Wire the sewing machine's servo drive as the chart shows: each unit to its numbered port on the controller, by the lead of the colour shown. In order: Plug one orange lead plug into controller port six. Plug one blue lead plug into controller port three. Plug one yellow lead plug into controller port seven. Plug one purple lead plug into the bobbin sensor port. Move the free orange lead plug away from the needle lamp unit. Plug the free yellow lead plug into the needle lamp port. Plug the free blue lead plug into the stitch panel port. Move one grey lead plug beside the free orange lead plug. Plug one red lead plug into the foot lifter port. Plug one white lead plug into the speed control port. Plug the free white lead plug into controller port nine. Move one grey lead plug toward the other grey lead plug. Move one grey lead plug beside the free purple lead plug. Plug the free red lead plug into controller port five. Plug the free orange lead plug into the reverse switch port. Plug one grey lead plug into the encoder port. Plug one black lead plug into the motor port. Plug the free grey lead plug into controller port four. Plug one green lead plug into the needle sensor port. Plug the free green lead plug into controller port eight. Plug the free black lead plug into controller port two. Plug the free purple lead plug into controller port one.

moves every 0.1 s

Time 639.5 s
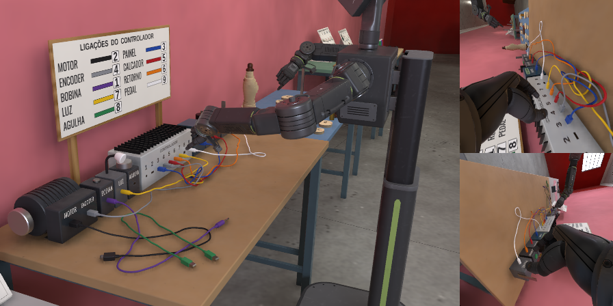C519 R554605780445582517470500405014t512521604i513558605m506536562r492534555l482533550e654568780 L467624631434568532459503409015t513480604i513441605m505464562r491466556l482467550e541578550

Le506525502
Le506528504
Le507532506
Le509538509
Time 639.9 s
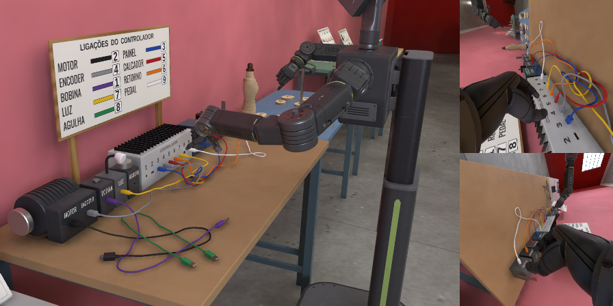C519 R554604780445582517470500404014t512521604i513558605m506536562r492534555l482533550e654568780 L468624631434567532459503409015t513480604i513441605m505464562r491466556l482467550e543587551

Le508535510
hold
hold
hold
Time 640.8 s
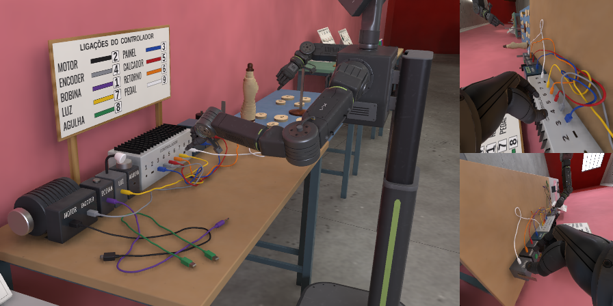C519 R554605780445582517470500404014t512521604i513558605m506536562r492534555l482533550e654568780 L467624630433567532461504408016t513481604i513440605m505464562r491466556l482467550e546595552

L498500477514487499500
L497500474516484499500e524507489
L497500473517483499500
L497500472517482499500
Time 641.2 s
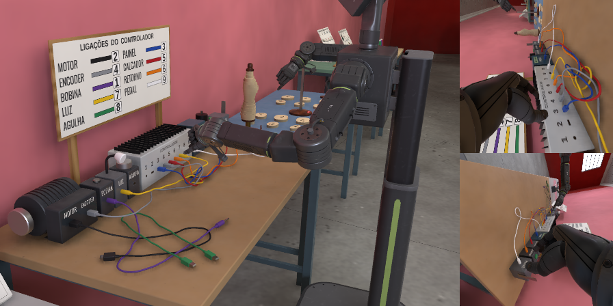C519 R554604780445582517470500405014t512521604i513558605m506536562r492534555l482533550e654568780 L466624622429563532477522405018t513482604i513439605m505464562r491466556l482467550e554597549

L497499472517482499500
L496499472517482499500
L496498472516482499500
L497498471516481500500
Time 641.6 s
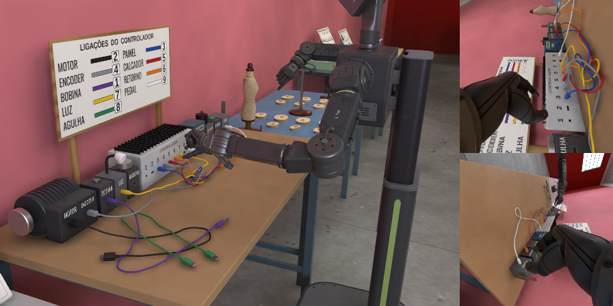C519 R554604780445582517470500404014t512521604i513558605m506536562r492534555l482533550e654568780 L465624613423558529496540409018t513482604i513439605m505464562r491466556l482467550e563603548

L497498471515481500500
L497498471515481500500
L497498471515481500500
L498498470515480500500
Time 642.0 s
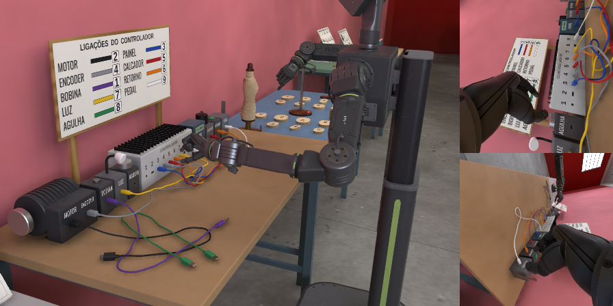C519 R554604780445582517470500404014t512521604i513558605m506536562r492534555l482533550e654568780 L463623603418554521515556418018t513482604i513439605m505464562r491466556l482467550e571609549

L498498470515480499500
L498497469514480499500
L498497468514479498500
L498497467513479498500
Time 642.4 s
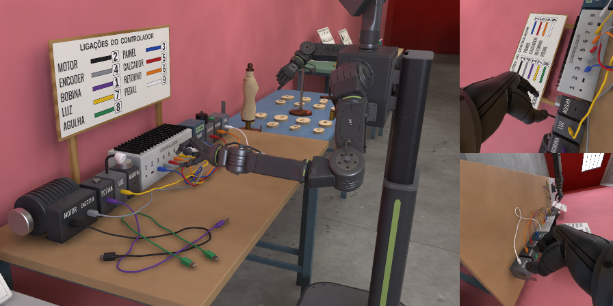C519 R554605780445582517470500405014t512521604i513558605m506536562r492534555l482533550e654568780 L462622592415552511533568434018t513482604i513439605m505464562r491466556l482467550e577612550

L499498467513479498500
L499498466513479498500
L500499465512479497500
L500499463511478496500e503481486
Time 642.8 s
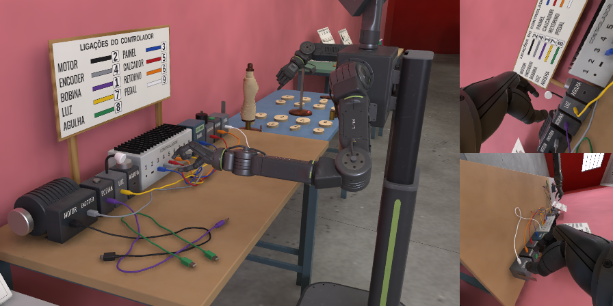C519 R554605780445582517470500404014t512521604i513558605m506536562r492534555l482533550e654568780 L462622581416554499548575455018t513482604i513439605m505464562r491466556l482467550e581611549

L501500462511478495500
L501501461510478494500
L501502461510479493500
L502504460509479491500
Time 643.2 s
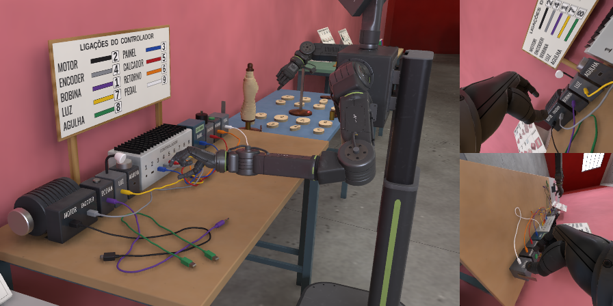C519 R554605780445582517470500404014t512521604i513558605m506536562r492534555l482533550e654568780 L462622568421560486562576478018t513482604i513439605m505464562r491466556l482467550e581604544

L502505460508479490500
L503507460507479489500
L504508460507479489500e491474489
L504510459507479488500e489476491
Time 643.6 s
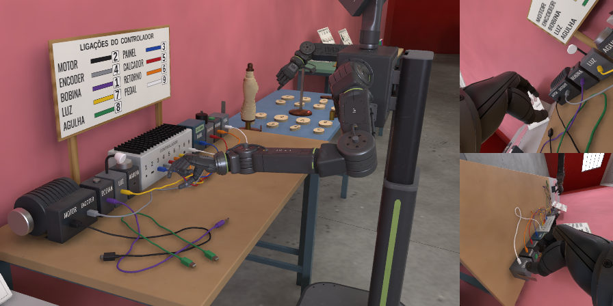C519 R554605780445582517470500405014t512521604i513558605m506536562r492534555l482533550e654568780 L463624556431569476571570498018t513482604i513439605m505464562r491466556l482467550e579597541

L505511460506480487500
L505512460506481485500
L505513461505481484500
L505514462506481484500
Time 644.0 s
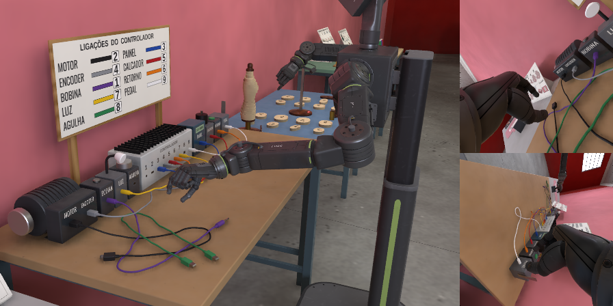C519 R554604780445582517470500405014t512521604i513558605m506536562r492534555l482533550e654568780 L465629542449580469579558520018t513482604i513439605m505464562r491466556l482467550e576590538

L505515463505482484500
L505515464505482484500e480486500
L505516466505483483500e477489502
L505516467506483483500e474486503
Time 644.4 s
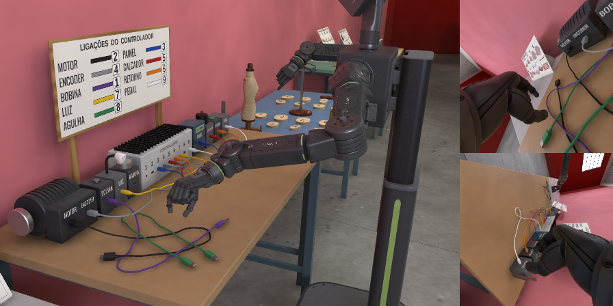C519 R554605780445582517470500405014t512521604i513558605m506536562r492534555l482533550e654568780 L467635528474590466582539542018t513482604i513439605m505464562r491466556l482467550e570585538

L505516469506483483500
L504515471505483483500
L504516473505483483500
L505513471505482483500e438434522
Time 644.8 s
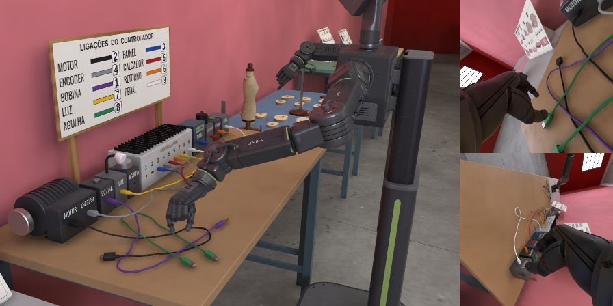C519 R554604780445582517470500405014t512521604i513558605m506536562r492534555l482533550e654568780 L469642519498595470578520559018t513482604i513439605m505464562r491466556l482467550e559577540

L505508471504481485500e435438532
L503503477503484488500
L500503488503488492500
L500504495502493495500
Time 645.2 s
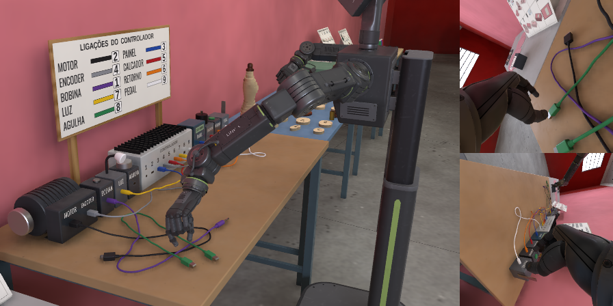C519 R553604780445582517470500404014t512521604i513558605m506536562r492534555l482533550e654568780 L471644511516595475569507572018t513482604i513439605m505464562r491466556l482467550e541561549

L501503498501496497500
L501501499501498498500
hold
L501499500
